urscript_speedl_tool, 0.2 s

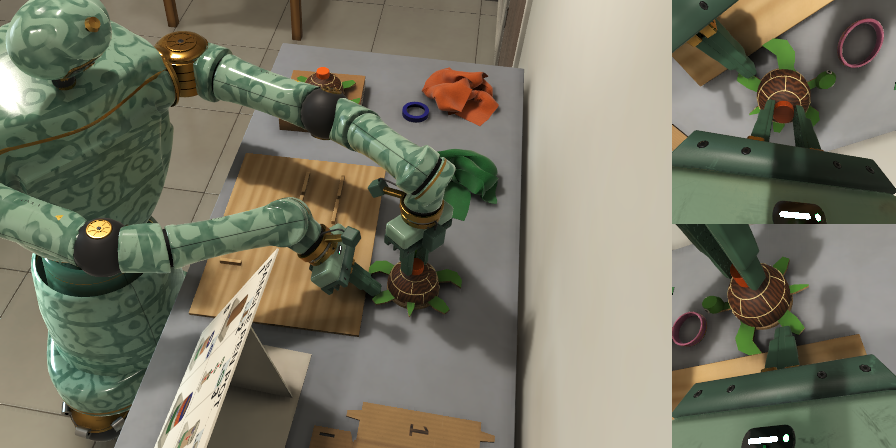R 62 1026 781, 70 70 -12, -17 0 -99, 0. L 133 975 796, 0 100 0, 77 0 64, 27. Base. Camera 1047, 0 74 67, 100 0 0

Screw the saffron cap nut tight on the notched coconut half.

speedl(in_tool([0.000, 0.000, 0.000, 0.00, 0.00, 0.00]), a=5) # right
rq_move(255) # right
speedl(in_tool([0.003, 0.002, 0.002, -0.02, -0.02, 1.95]), a=5) # left
rq_move(254) # left
set_base([0.000, 0.000, 0.00])
